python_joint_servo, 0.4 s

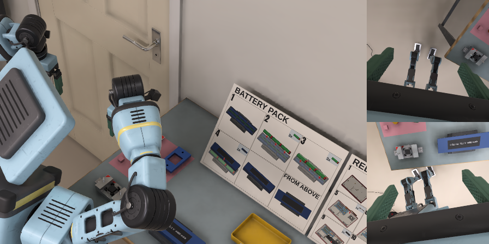R joints 30 131 37 110 -38 98 -129, 349 -306 1193, 4 4 -100, -20 -98 -5, 110. L joints 144 16 -72 84 -69 115 -104, 466 60 1155, 0 0 -100, 0 -100 0, 110. Torso joints 355. Base. Camera -590 -871 2437, 63 27 -73, 42 -91 2
right.servo_j([0.528, 2.294, 0.642, 1.916, -0.661, 1.704, -2.249])
right.gripper.move(0.110)
left.servo_j([2.509, 0.286, -1.259, 1.460, -1.200, 2.010, -1.822])
left.gripper.move(0.110)
torso.move(0.355)
base.move(0.000, 0.000, 0.000)

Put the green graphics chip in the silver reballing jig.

right.servo_j([0.684, 2.177, 0.441, 1.922, -0.725, 1.714, -2.154])
